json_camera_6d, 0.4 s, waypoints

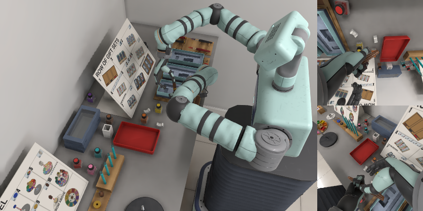R 43 -94 1232, 55 80 22, -80 45 40, 36, tips 13 15 104, 20 63 105, 5 63 105. L 32 -30 1238, -91 34 -24, 15 -27 -95, 0, tips 45 -84 65, 19 -37 47, 5 -37 44. Base. Camera 1142, 0 -61 -79
{"right": {"position": [0.043, -0.094, 1.232], "rotation": [-0.221, 0.393, -0.893, -0.803, 0.445, 0.395], "gripper": 0.036, "thumb": [0.013, 0.015, 0.104], "index": [0.020, 0.063, 0.105], "middle": [0.005, 0.063, 0.105]}, "left": {"position": [0.032, -0.030, 1.238], "rotation": [0.390, 0.901, -0.191, 0.149, -0.267, -0.952], "gripper": 0.000, "thumb": [0.045, -0.084, 0.065], "index": [0.019, -0.037, 0.047], "middle": [0.005, -0.037, 0.044]}, "base": [0.000, 0.000, 0.000]}

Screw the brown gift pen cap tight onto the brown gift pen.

{"right": {"position": [0.037, -0.081, 1.242], "rotation": [-0.050, 0.669, -0.742, -0.723, 0.489, 0.489], "gripper": 0.036, "thumb": [0.013, 0.015, 0.104], "index": [0.020, 0.064, 0.105], "middle": [0.005, 0.064, 0.105]}, "left": {"position": [0.030, -0.029, 1.227], "rotation": [0.419, 0.869, -0.263, 0.258, -0.392, -0.883], "gripper": 0.000, "thumb": [0.052, -0.081, 0.067], "index": [0.019, -0.040, 0.057], "middle": [0.005, -0.040, 0.058]}, "base": [0.000, 0.000, 0.000]}
